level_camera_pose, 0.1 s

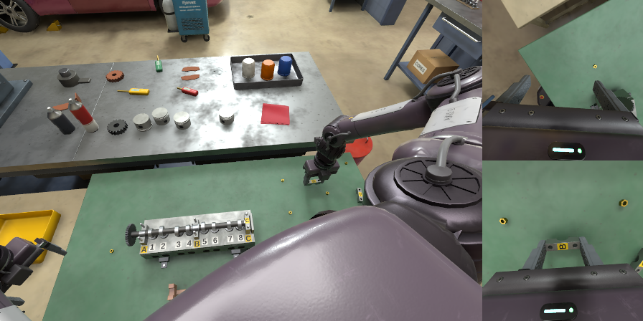R 284 748 441, 0 100 0, 99 0 16, 56. L -498 610 90, 0 100 0, 41 0 91, 110. Base. Head -36 54. Camera 792, 0 81 59, 100 0 0
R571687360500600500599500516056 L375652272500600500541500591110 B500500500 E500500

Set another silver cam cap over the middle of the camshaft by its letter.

R561681355500600500600500501047
